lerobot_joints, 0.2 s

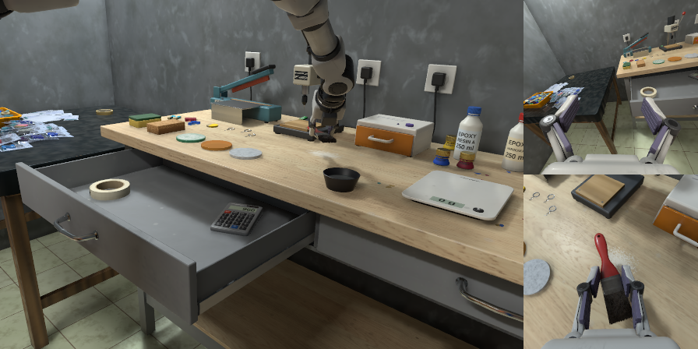R joints 111 55 54 -135 25 -89, 635 -745 236, 71 -7 -70, -11 -99 -1, 36. L joints 128 47 131 114 -65 -38, 534 268 356, 83 -56 -7, -56 -78 -29, 96. Torso joints 735. Camera -341 -506 459, 94 -8 -33, -8 -100 3
{"right_j1.pos": 110.8, "right_j2.pos": 55.1, "right_j3.pos": 53.6, "right_j4.pos": -134.7, "right_j5.pos": 25.1, "right_j6.pos": -89.2, "right_grip.pos": 37, "left_j1.pos": 127.7, "left_j2.pos": 47.2, "left_j3.pos": 130.9, "left_j4.pos": 114.0, "left_j5.pos": -65.3, "left_j6.pos": -38.4, "left_grip.pos": 100, "t1.pos": 735.4}

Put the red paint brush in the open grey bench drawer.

{"right_j1.pos": 122.8, "right_j2.pos": 59.7, "right_j3.pos": 69.0, "right_j4.pos": -137.5, "right_j5.pos": 10.8, "right_j6.pos": -91.4, "right_grip.pos": 0, "left_j1.pos": 127.7, "left_j2.pos": 47.2, "left_j3.pos": 130.9, "left_j4.pos": 114.0, "left_j5.pos": -65.2, "left_j6.pos": -38.4, "left_grip.pos": 100, "t1.pos": 735.4}
